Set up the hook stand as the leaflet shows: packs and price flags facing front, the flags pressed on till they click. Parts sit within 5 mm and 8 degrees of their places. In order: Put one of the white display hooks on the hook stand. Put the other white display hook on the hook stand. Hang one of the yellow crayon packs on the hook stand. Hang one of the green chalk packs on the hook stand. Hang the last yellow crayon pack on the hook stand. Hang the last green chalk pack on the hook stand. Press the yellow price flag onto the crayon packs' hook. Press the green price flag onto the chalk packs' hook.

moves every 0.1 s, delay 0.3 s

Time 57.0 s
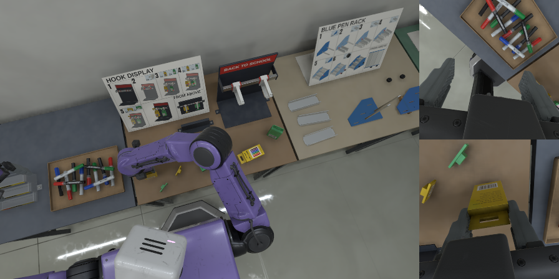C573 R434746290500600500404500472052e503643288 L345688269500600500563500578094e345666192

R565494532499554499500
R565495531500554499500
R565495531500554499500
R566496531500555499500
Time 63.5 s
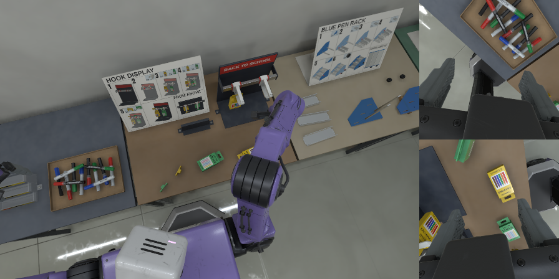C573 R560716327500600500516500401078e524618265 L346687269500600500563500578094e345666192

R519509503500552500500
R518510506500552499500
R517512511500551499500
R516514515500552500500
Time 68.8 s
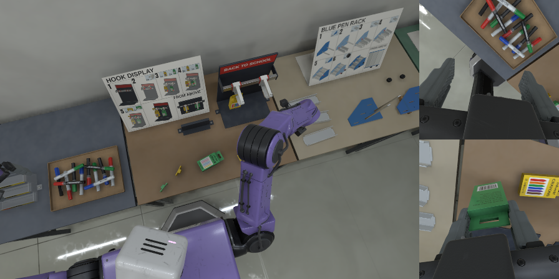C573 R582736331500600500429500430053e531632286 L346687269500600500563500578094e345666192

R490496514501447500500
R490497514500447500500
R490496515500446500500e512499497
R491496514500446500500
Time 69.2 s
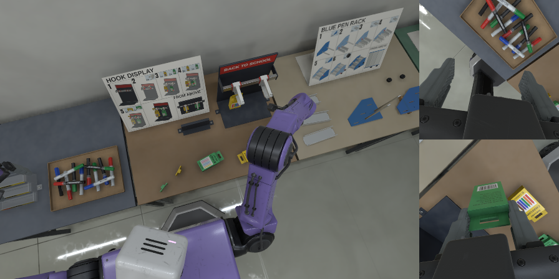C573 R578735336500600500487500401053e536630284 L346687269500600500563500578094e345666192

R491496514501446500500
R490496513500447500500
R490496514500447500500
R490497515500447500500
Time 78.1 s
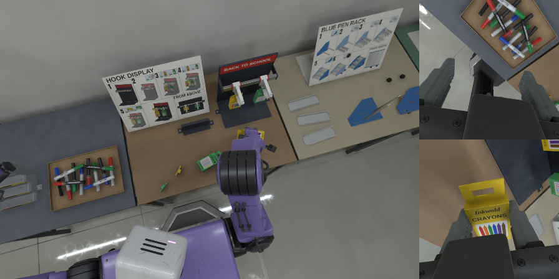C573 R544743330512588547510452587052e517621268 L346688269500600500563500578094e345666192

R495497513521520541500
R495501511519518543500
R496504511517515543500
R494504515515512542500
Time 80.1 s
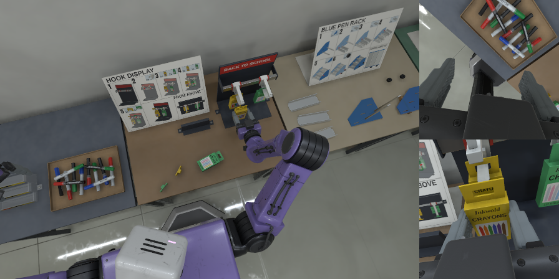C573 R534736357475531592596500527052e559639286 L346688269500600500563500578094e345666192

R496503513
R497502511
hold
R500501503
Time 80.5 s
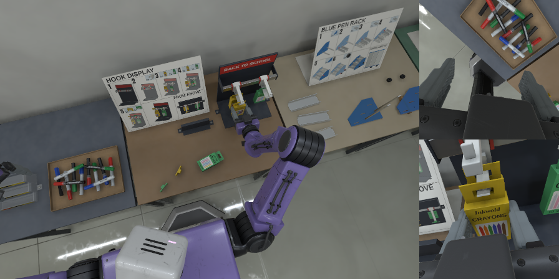C573 R533737362475532591596500527052e557640288 L346687269500600500563500578094e345666192

hold
R500500500
hold
R500500500500500500516
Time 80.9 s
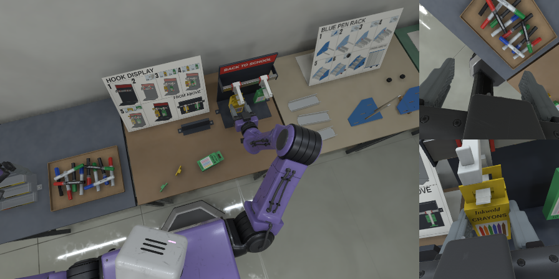C573 R532738365475532591596500527052e557641290 L346687269500600500563500578094e345666192

hold
hold
hold
R500499498
R503496488
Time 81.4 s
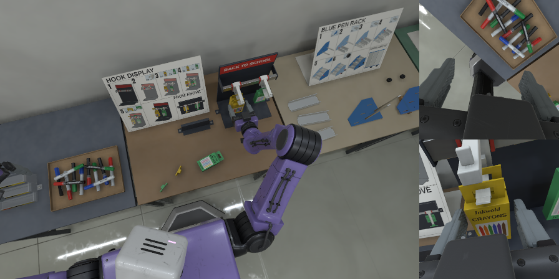C573 R532738365475532591596500527068e557641290 L346688269500600500563500578094e345666192

R506492476500499498500
R508490463500494490500e501480481
R505490456501488480500
R500496460501482469500
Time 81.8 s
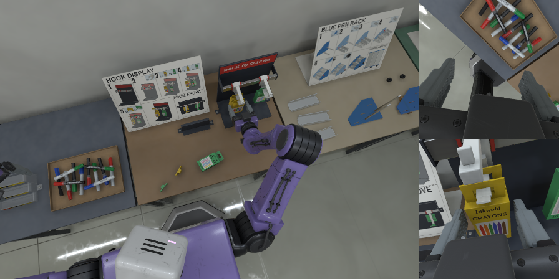C573 R532738364475532591596500527068e557641289 L346688269500600500563500578094e345666192

R495502470501477461500
R491506480502472458500
R489508484503469457500
R489509485504468459500
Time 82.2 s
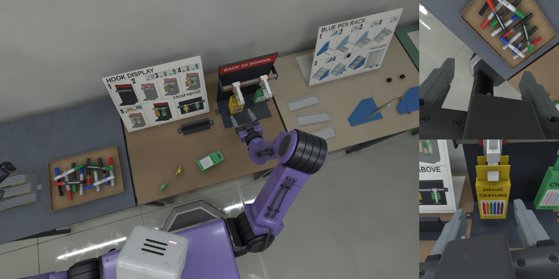C573 R534735350471537588591481538068e554633283 L346687269500600500563500578094e345666192

R489509485505467460500
R490509485506465462500e468497498
R489509485506464464500
R489509486507462466500
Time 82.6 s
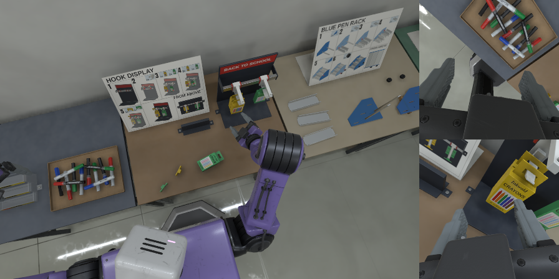C573 R531737345464549580558445560068e539628282 L346688269500600500563500578094e345666192

R489509486507461467510
R490508485508459469500
R490508485509458471500
R490507485510457474500
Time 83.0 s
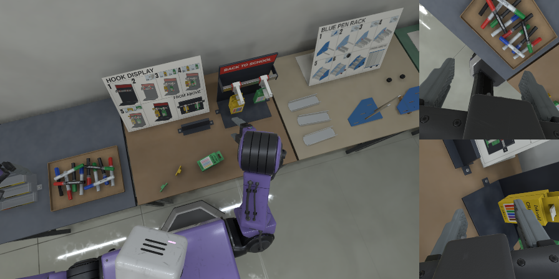C573 R527740339458563565492426566068e528628281 L346687269500600500563500578094e345666192

R490508485510456475500
R490508485510455477500
R490508485510454479500
R490507484511453482500
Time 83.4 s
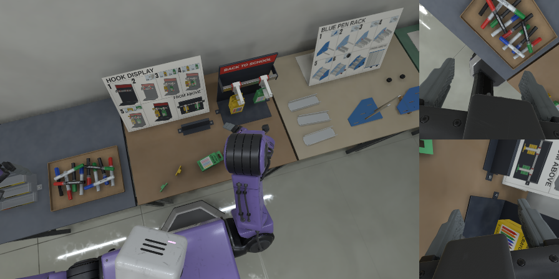C573 R523743333453573550437433539078e521628280 L346688269500600500563500578094e345666192

R490507484511452484500
R490506484511451486500
R490507485511451488500
R491506485511451491500
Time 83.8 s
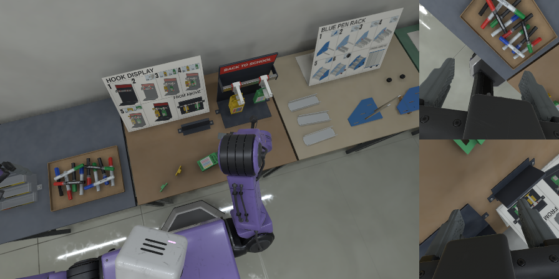C573 R520746328451581533413452488078e518629280 L346688269500600500563500578094e345666192

R491507484511450493500
R491506484512450495500
R490507484512450498500
R490507484512450500500
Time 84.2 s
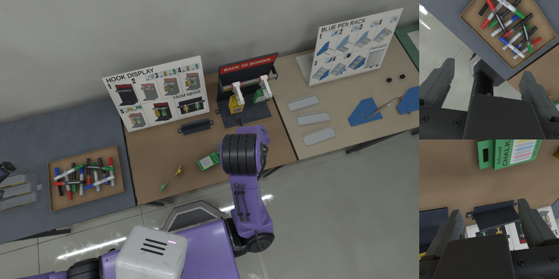C573 R516748323450585514431470434078e519629280 L346687269500600500563500578094e345666192

R489509484511450502500
R489512484510452504500
R488515485509456505500
R487519487507465506500
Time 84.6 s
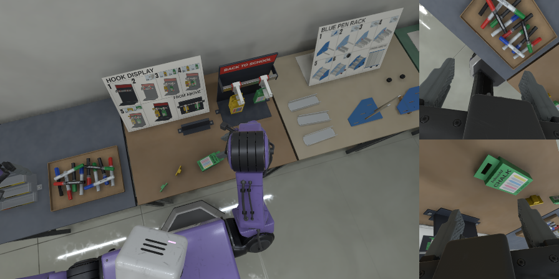C573 R513751317450587496482485403078e524629282 L346687269500600500563500578094e345666192

R487520489505475505500
R490515493502486503500
R495507497
hold
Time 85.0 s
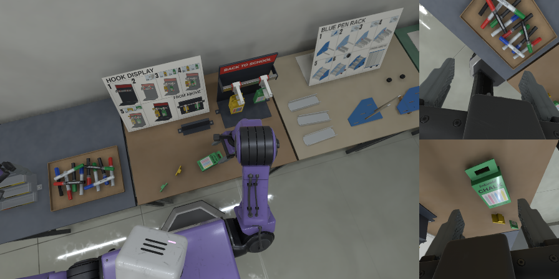C573 R508756312452585479536497407078e528633287 L346687269500600500563500578094e345666192

hold
R495511496
R489522493500499500500
R486528492e502519515
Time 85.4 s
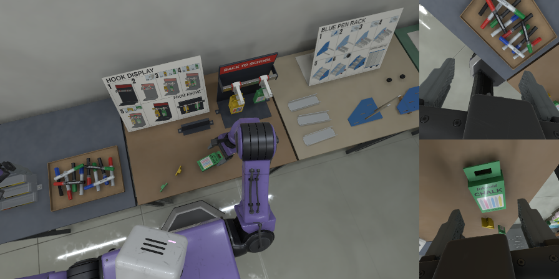C573 R506759310453585475547500412078e529636290 L346688269500600500563500578094e345666192

R487526493e504518514
R490520495501499500500e504514510
R493514495e502510507
R496509497e501506505
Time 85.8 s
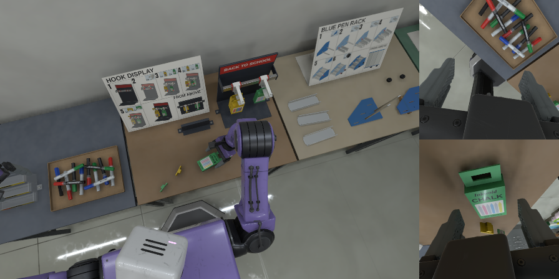C573 R503765308453585474548500412078e528640293 L346687269500600500563500578094e345666192

R497505498500500500460e501504503
R498503499500500500460
R499501499500500500460
R500500500500500500490
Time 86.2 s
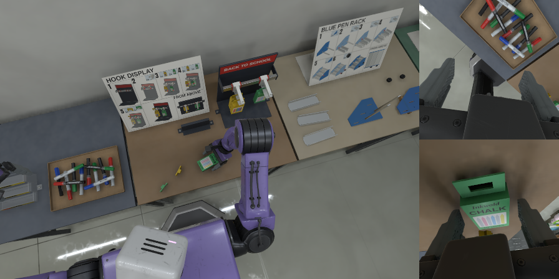C573 R500771306454585474549500413078e529644296 L346687269500600500563500578094e345666192

R500498500500500500490
R501487500500501500490
R502474501499504499500
R508463505497514496500
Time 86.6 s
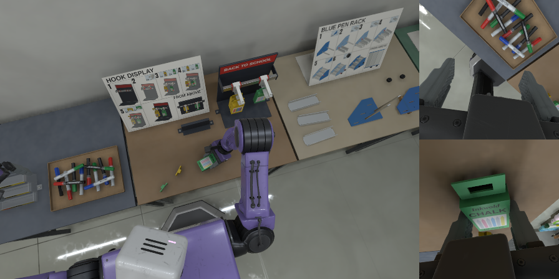C573 R500772306454585474549500413053e529645297 L346688269500600500563500578094e345666192

R514459509493527493500
R520467514490539492500
R524478516488546492500
R526488518488549493500
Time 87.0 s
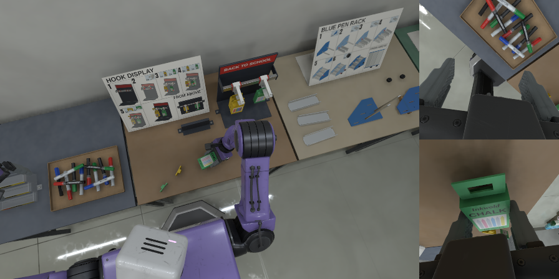C573 R501763307454586477540497409053e528639292 L346687269500600500563500578094e345666192

R527493518488550495500
R526494518488551497500
R526494517488551499500
R526494518488551500500
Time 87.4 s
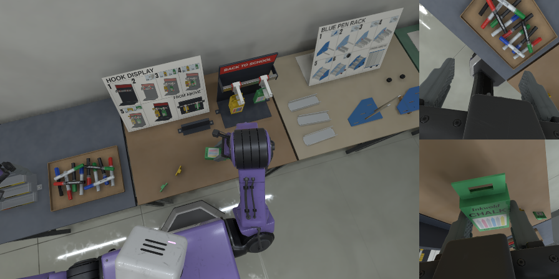C573 R509755313453588491486482403053e524631284 L346687269500600500563500578094e345666192

R527494518488551502500
R527495518488551504500
R527494517489551507500
R527494517489550509500
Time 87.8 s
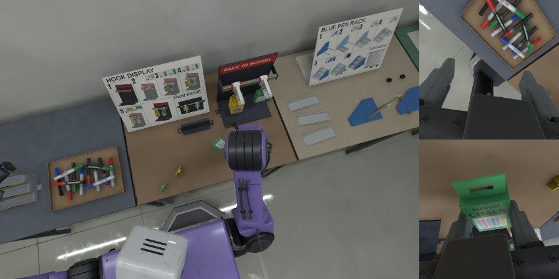C573 R519753319453588507432470433053e522630283 L346687269500600500563500578094e345666192

R527494517490550511500
R527494518490549513500
R527493518490549515500
R527493518490548517500
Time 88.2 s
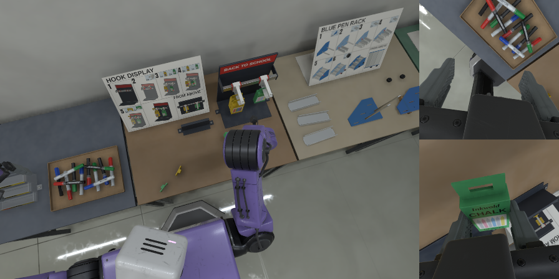C573 R527751324455587521411458482053e521631284 L346688269500600500563500578094e345666192

R527493517491548518500
R527493517491547520500
R527493517492547522500
R528493517492546525500
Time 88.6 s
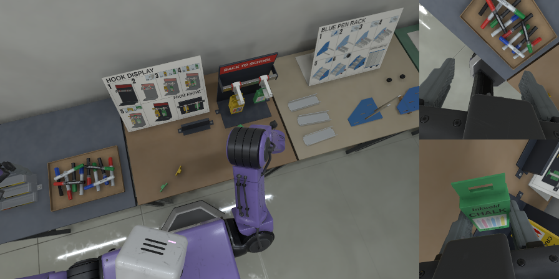C573 R537749332458582539431443545053e523632285 L346688269500600500563500578094e345666192

R528493517493545526500
R528492517494544528500
R528492517495543529500
R527492517495542531500
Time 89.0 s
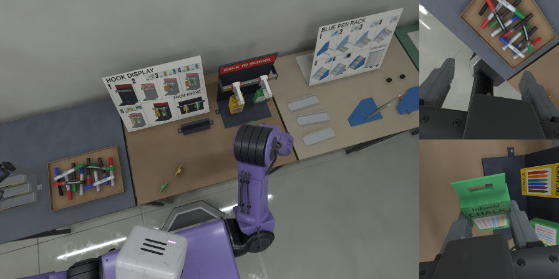C573 R547746338463576553484438577053e528633287 L346688269500600500563500578094e345666192

R527492517496540533500
R526492518496539534500
R526492520497538535500
R521493524498534534500
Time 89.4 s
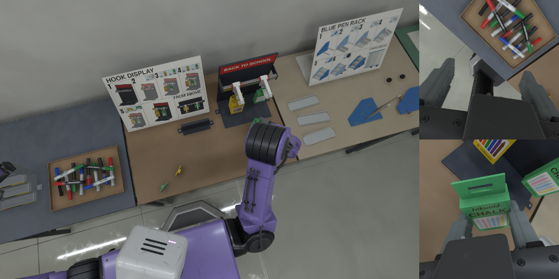C573 R557744344468567567546449573053e535634288 L346687269500600500563500578094e345666192

R515494528499530532500
R506496530500522525500
R500497528500515518500
R497498519500508509500
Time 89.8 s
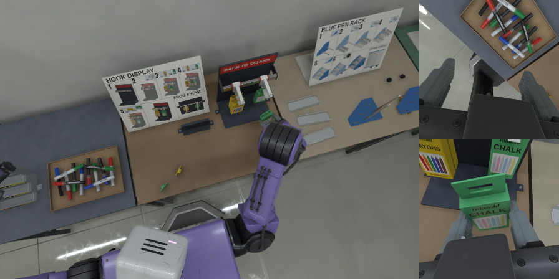C573 R565741351474558577588481544053e543635289 L346687269500600500563500578094e345666192

hold
hold
hold
R500500500500500500500
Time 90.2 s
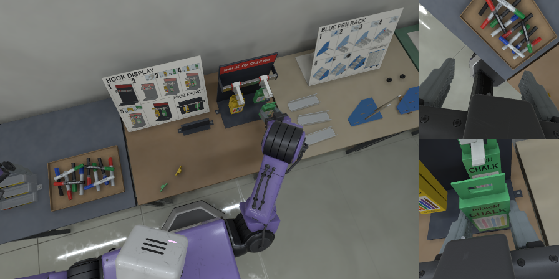C573 R566740360476553581596500528053e546638290 L346687269500600500563500578094e345666192

hold
R500500501
R499500505
R497499510
R496499515
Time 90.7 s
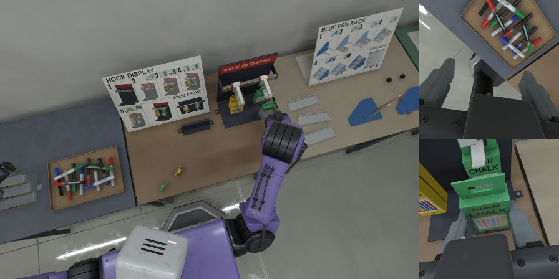C573 R565740360477553582596500527053e546638290 L346687269500600500563500578094e345666192

R495499516
R495501516
R496503515
R496503516
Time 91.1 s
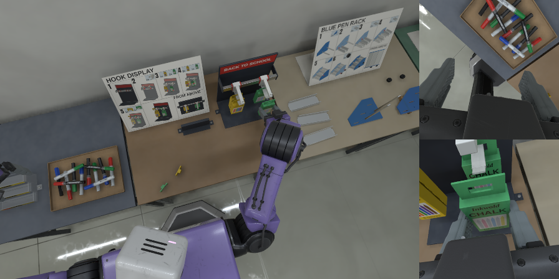C573 R565740363477553581596500527053e545639291 L346687269500600500563500578094e345666192

R496502516
R496502514
R497502511
R498502506
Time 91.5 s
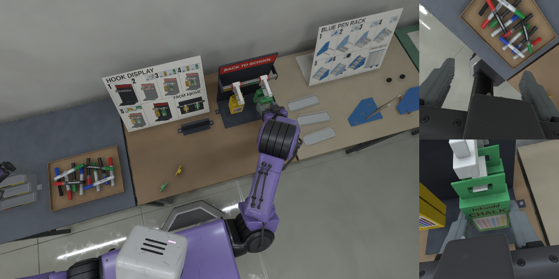C573 R563741368477553581596500527053e544641293 L346687269500600500563500578094e345666192

hold
hold
R500499500
hold
